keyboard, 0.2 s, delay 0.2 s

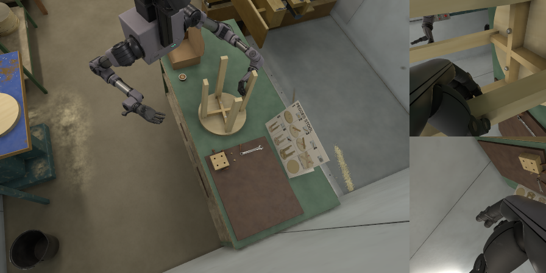R -224 1165 634, 49 -83 -28, 68 56 -48, 96, tips 15 -12 123, 26 105 124, 5 106 125, -16 106 122, -40 102 103. L 347 1333 898, 21 48 -85, 98 -7 20, 26, tips 15 -28 124, 23 -70 124, 5 -69 125, -13 -67 122, -32 -65 109. Base. Camera 2409, 5 92 40, 100 -5 0

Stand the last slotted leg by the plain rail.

L> f1 x14 thumb -2 25 12 index 1 -11 4 middle 0 -8 3 ring -1 -4 1
